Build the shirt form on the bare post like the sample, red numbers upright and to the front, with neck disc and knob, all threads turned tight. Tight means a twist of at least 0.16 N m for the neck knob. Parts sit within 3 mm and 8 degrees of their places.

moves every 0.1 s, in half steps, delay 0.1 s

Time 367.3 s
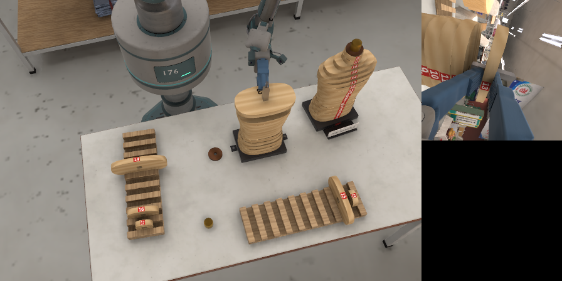C562 R529750425497500400500400500017e537656490

hold
hold
R497498501500500500510
R497498501500500500506
hold
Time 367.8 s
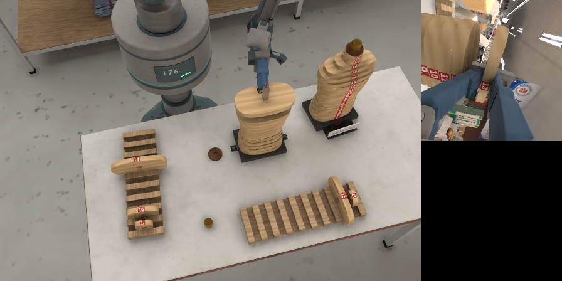C562 R529750425497500400500400500019e537655490

hold
hold
hold
hold
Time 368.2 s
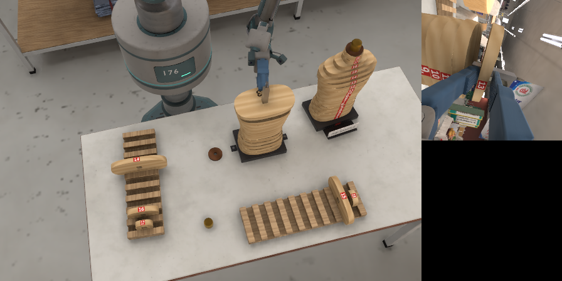C562 R529750425497500400500400500026e537656490

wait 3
R498494506
R497494514
R498492527
R502488544501500503500
R512472541506498507500
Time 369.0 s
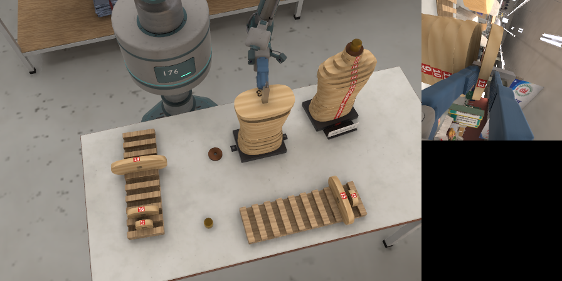C562 R530750428497500400500400500026e538655495

R529444518516494515506
R544420481525488523510
R554404450530478529500
R557400432526466534500
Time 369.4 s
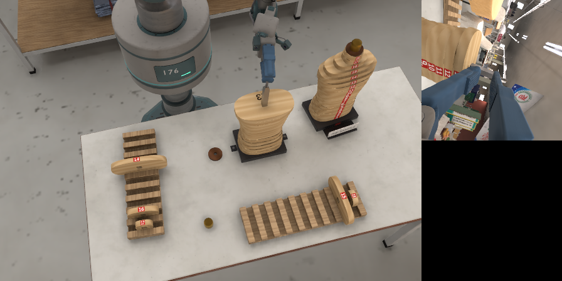C562 R537737429502513401513402488023e521631493

R556404423519456540494
R546418415513448544500
R530440411507442548500
R506470412502440550500
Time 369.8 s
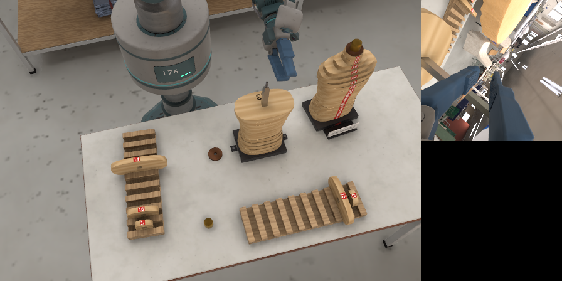C562 R548719412526529408545412485023e494611482

R482500414499442553500
R457528419499444553500
R433552424500446554500
R411572435501448552500
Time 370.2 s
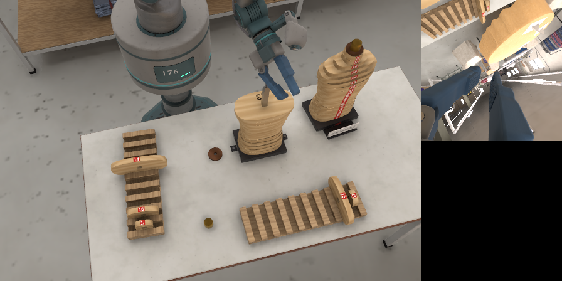C562 R543720394547543423576436511023e479608470

R396580447503454548500
R389584459504458545500
R387582471506460541500
R383582480505462536500
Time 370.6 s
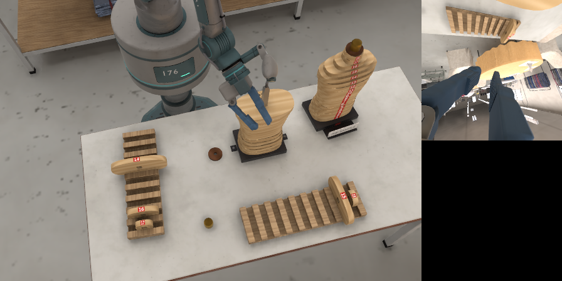C562 R522737383552561440586464537023e469612454

R381578486505462532500
R379576491504462527500
R377574497504462523500
R376570503503462520500
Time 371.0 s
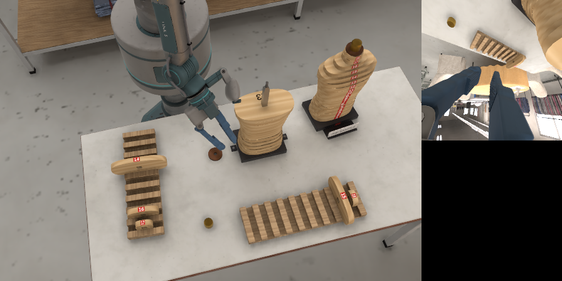C562 R497754380551574456578481559023e456618440

R377568508502462518500
R375564512501460515500
R374560515499458513500
R374556520498456512500
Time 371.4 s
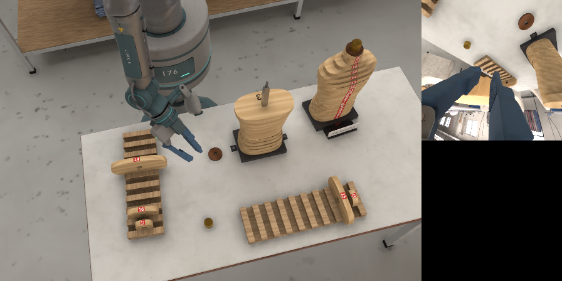C562 R471768381553580471560489579023e437628429

R373554523496454511500
R374552526494450510500
R372548530494446510500
R374544532494444510500
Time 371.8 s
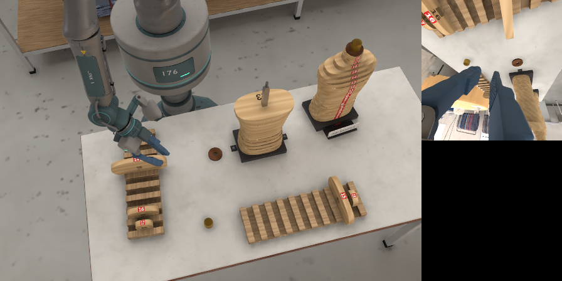C562 R444780386555583487530495595023e417638424

R376538533494442510500
R393532531494448510500
R424520524497462507500
R457510516498476506500
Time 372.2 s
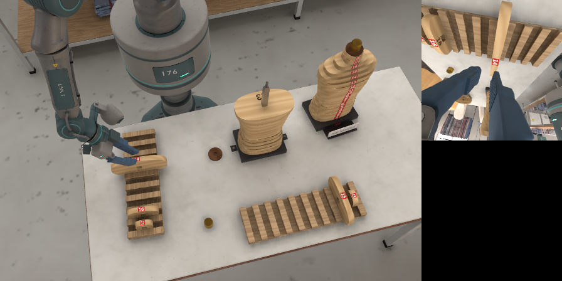C562 R419788393552585503493500600023e404646425

R484502507
hold
hold
hold
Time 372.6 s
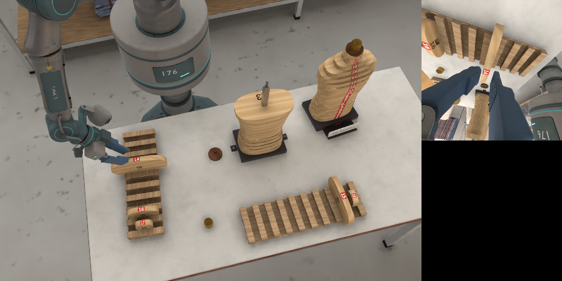C562 R415789394550586507486501599023e403647425

R502498501
R506498500
hold
hold
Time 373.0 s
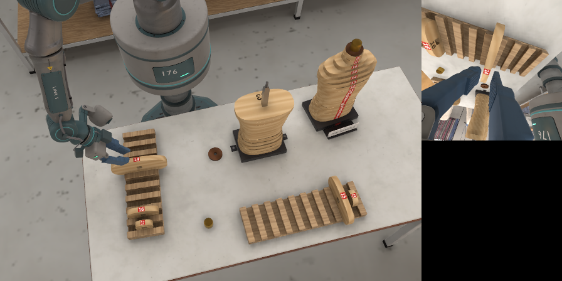C562 R416789394550586507486500599023e404647424

hold
R503500503
R503504503
R506510502
R506516502
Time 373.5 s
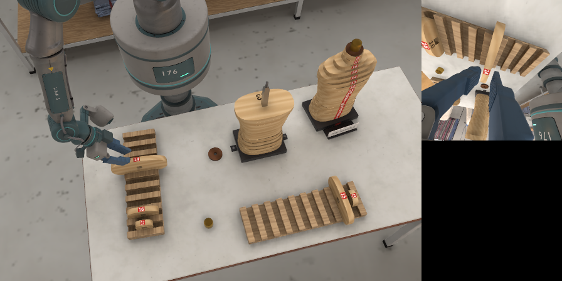C562 R416790394550586507486500599023e404648424

R507526503
R509532504
R512536502
R512534502
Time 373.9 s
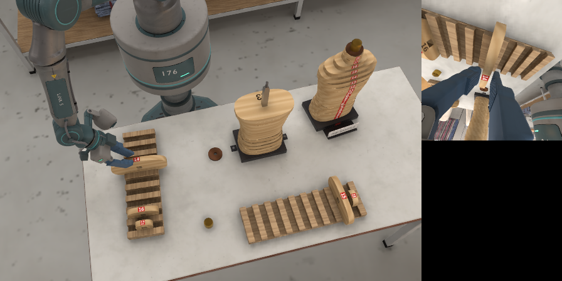C562 R418797394550586507486500599023e403653421

R509528504
R507518505
R503508503
hold
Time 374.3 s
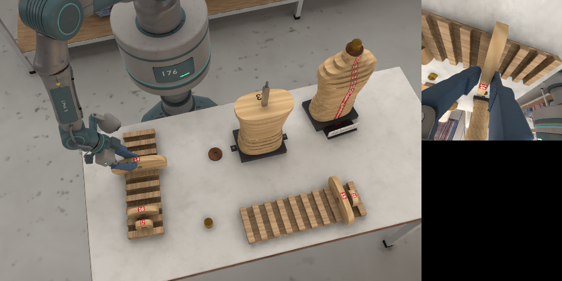C562 R419802394550586507486500599023e403657419

R502498501
hold
R501498503500500500477
hold
R500498500
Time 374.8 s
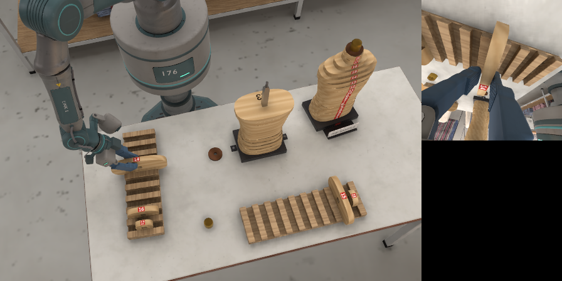C562 R419802394550586507486500599023e403657419

hold
R503496499
hold
R503496499
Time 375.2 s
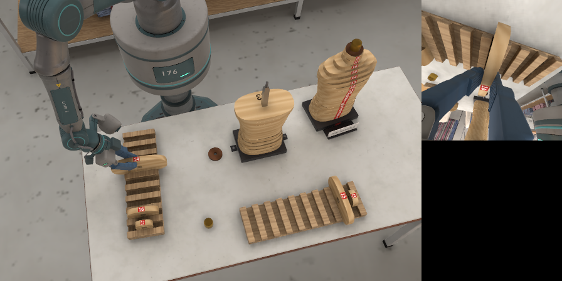C562 R419802394550586507486500599017e403657418

hold
hold
R501488503
R501478503
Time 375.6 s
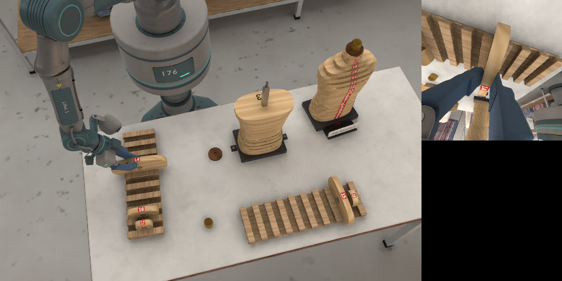C562 R420802393550586507486500599017e403657419

R504462501
R509446499501502498500
R528432494502506490500
R552426488503512482500
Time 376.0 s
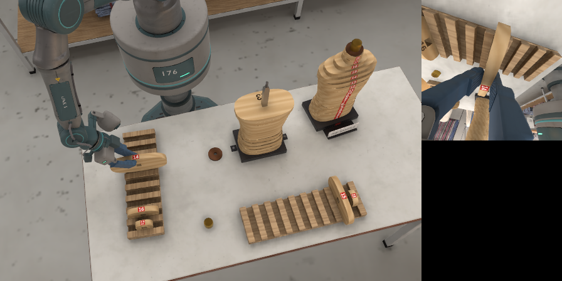C562 R421793393550586506487500599017e406649422

R579420479502520473500
R598412474501526464500
R612408471504530457500
R615404470506534453500
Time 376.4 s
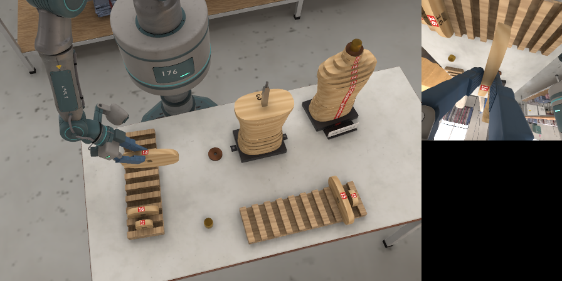C562 R438777388567574499502500600017e412642424

R615400470504534450500
R612398471504534450500
R610396472506534451500
R609394474508534452500
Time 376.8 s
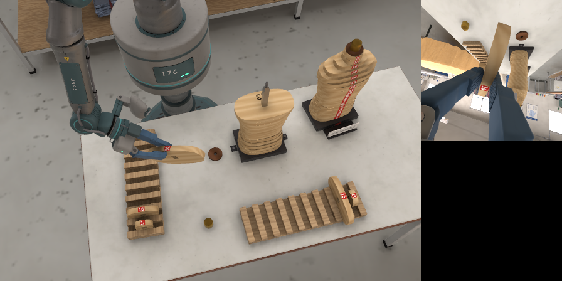C562 R461757381585549483525491596017e419636425

R606394475508534452500
R606394477508532452500
R604394481506532453500
R603392482506532453500
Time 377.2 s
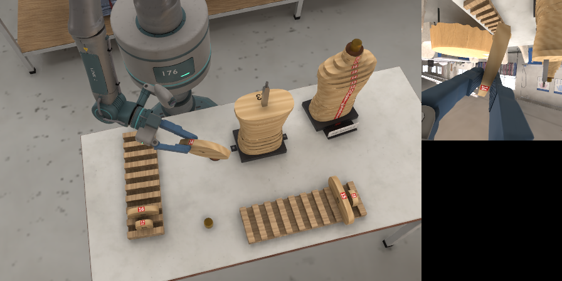C562 R483736376591522464541474588017e432631427

R604392487506530453500
R604392491505530455500
R602396497505530455500
R603398506503532454500
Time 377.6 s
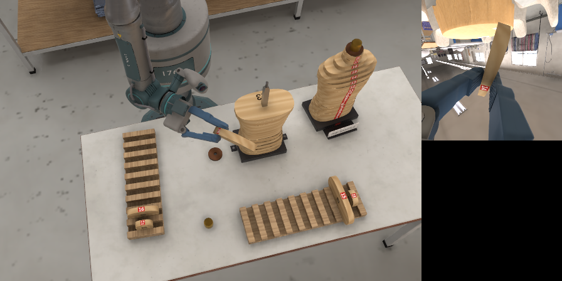C562 R504714373583496445548456576017e453624432

R602402514502534451500
R599408526504536450500
R587426540507536449500
R574446552509538450500
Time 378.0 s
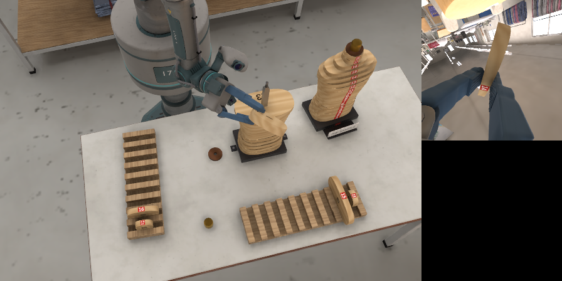C562 R525695375562473426547437562017e479621445

R556472565513538451500
R541496576516540453500
R523524590522542455500
R509546602526542454500
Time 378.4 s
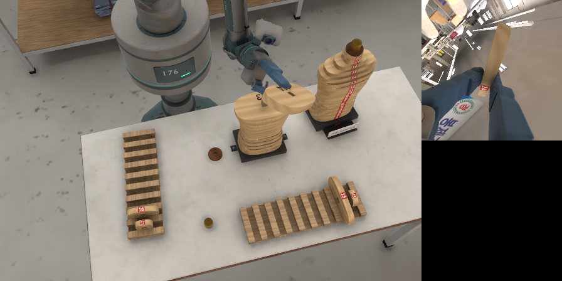C562 R536692389528467410536417542017e502622464

R494568609528542455500
R484582612530544456500
R476592606529544460500
R473590597527540463500
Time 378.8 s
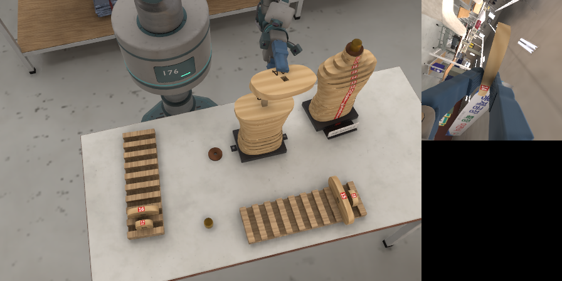C562 R535706411491483402516402515017e516628484

R476572572522530472500
R481546548514520482500
R489522523507510492500
R495508509503504497500
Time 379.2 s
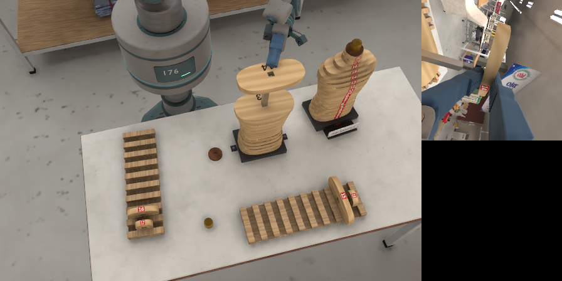C562 R532720424471499404500400501017e521631491

hold
hold
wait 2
R496496500
R493498502
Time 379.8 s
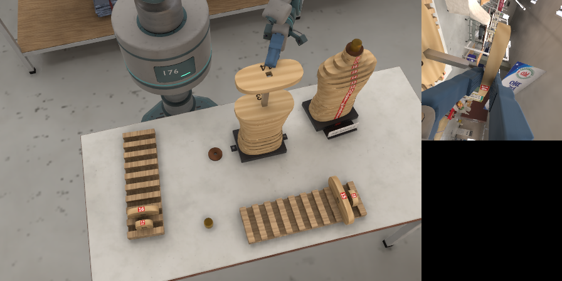C562 R532720425471500404500400500017e520631491

R493498502
hold
hold
R497498501
R497500501
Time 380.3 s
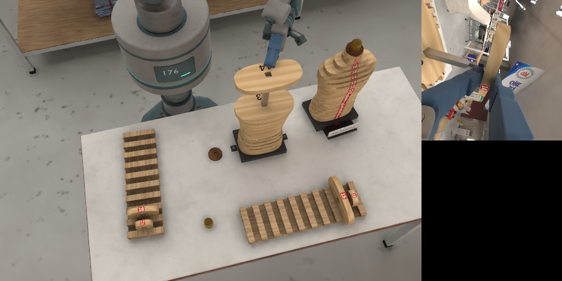C562 R531721425471500404500400500017e521631491

R497504501
R497510501
R497516501
R497522501
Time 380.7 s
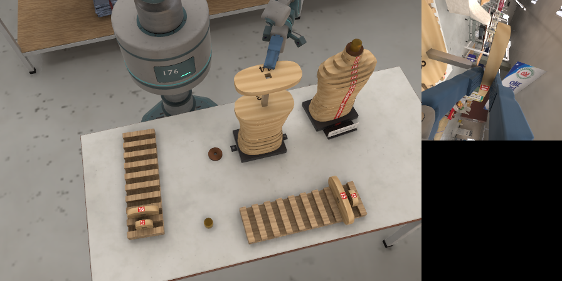C562 R531723425470500404500400500017e522633491

R497528501
R497532501
R497534501
R497538501
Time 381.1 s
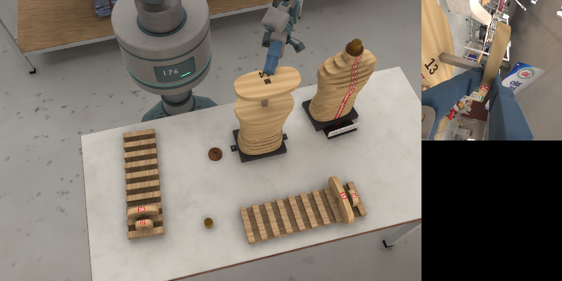C562 R531730424470500404500400500017e527639490

R496544500
R497548501500500500500
R497546501
R497538501
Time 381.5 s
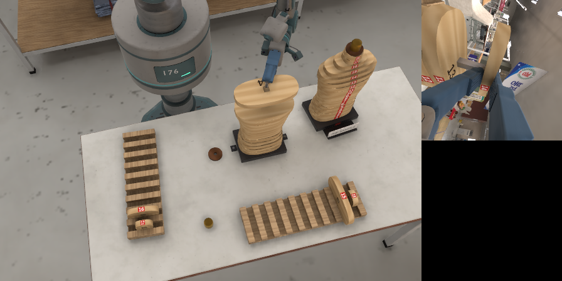C562 R531740424470500405500400500017e533648489

R497526501
R497514503
R497506503
hold
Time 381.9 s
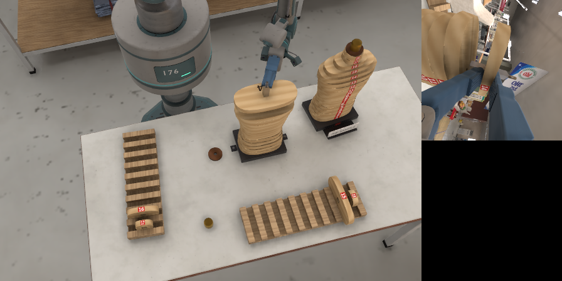C562 R531745425470500405500400500017e535651489

hold
hold
R497496501498500499510
R497496501498500499506
hold
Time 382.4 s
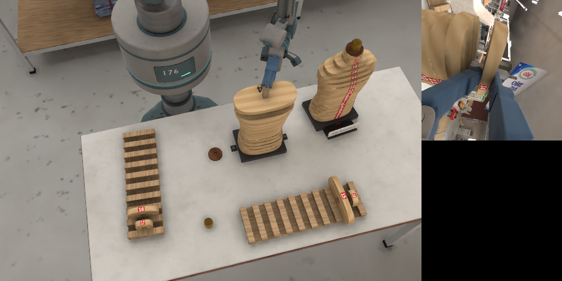C562 R531745425470500405500400500028e535652489

hold
R497496501
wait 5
R500494506
R502494516
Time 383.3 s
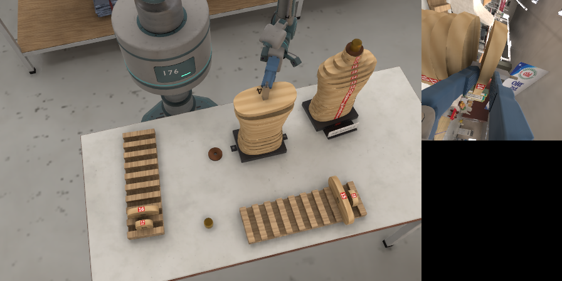C562 R531745425470500405500400500026e535652489

R507494531501500503500
R516494547503500503500
R530490550513494511500
R548484542530488522500
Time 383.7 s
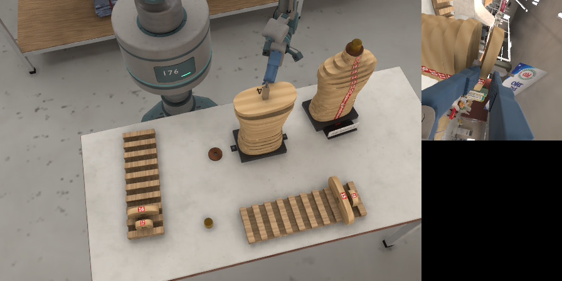C562 R535744433472502404504400497023e535650497

R562480518545482533500
R569480493555476536500
R573484466558470538500
R574490447558466538500
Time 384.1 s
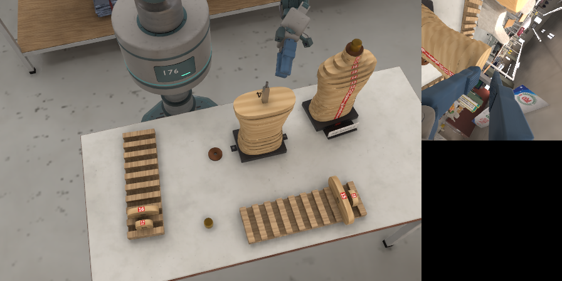C562 R549741432483531406531412465023e524634496

R574500426556462539500
R572512408552458542500
R569526394549456540500
R567540389543452538500
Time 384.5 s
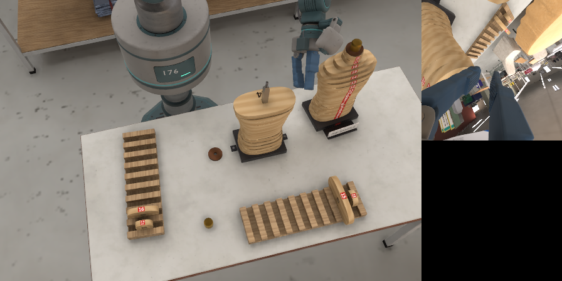C562 R565743414493561421565443451023e515627481

R563554389536450535500
R557566391529450535500
R554576394526450532500
R551586397523450528500
